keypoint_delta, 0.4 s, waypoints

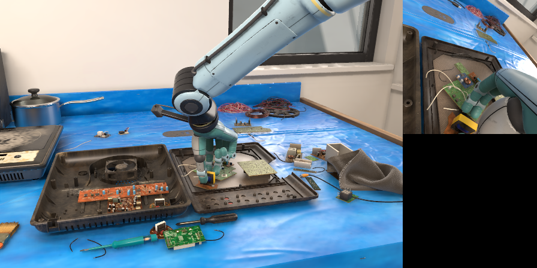R 17 367 800, 0 100 0, 41 0 91, 34, tips 18 30 148, 28 81 149, 8 82 149, -12 48 79, -26 46 71. Camera 405, 0 32 95, 100 0 0

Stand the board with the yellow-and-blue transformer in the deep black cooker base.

R499504500503499505498499494t500503500i500496500m500496500r500500500l500500500
